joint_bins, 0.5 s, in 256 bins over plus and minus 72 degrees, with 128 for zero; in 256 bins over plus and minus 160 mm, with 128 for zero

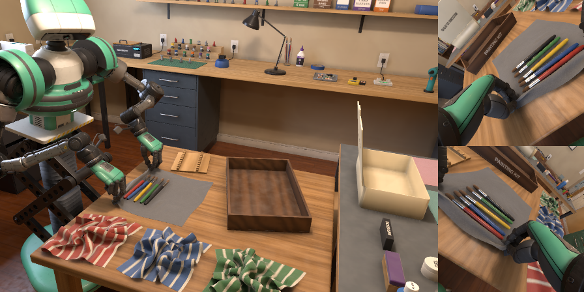R joints -7 21 -9 135 9 -79 16, 397 -183 766, -2 1 -100, 100 9 -2, 0, tips 16 48 121, 24 56 125, 5 51 122, -10 43 56, -22 42 51. L joints 50 41 -75 126 16 -84 74, 402 50 767, -3 -1 -100, -100 9 2, 0, tips 17 -43 122, 24 -55 125, 5 -52 123, -10 -43 56, -22 -42 51. Torso joints 216. Base. Camera 1040 -1003 1425, -29 86 -42, 94 34 4

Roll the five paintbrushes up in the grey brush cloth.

130 128 129 131 129 123 128 0 128 128 128 128 128 128 128 128 128 128 128 128 128 128 128 129 128 130 131 131 124 127 0 128 127 128 128 129 128 128 129 127 128 128 128 128 128 128 128 128 128 128
